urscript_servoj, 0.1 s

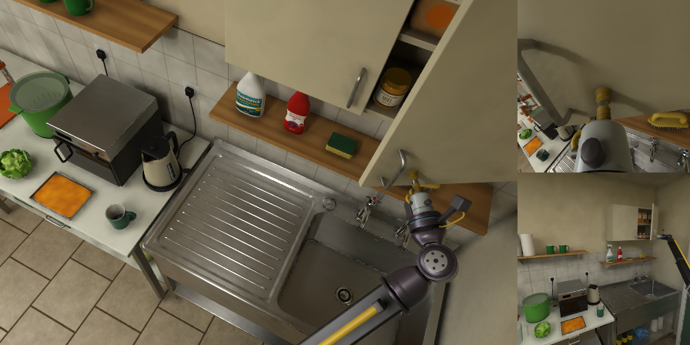R joints 77 124 274 288 80 -64 -55, 430 -887 839, 96 -24 12, -25 -97 0, 40. Torso joints 632. Camera 151 -397 1465, 49 -23 -84, -32 -94 7
servoj([1.3429, 2.1657, 0.274, 0.288, 1.3960, -1.1104, -0.9648])
rq_move(0)
set_torso([0.632])

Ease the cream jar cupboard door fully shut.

servoj([1.2930, 2.1645, 0.273, 0.287, 1.2897, -0.9663, -0.9331])
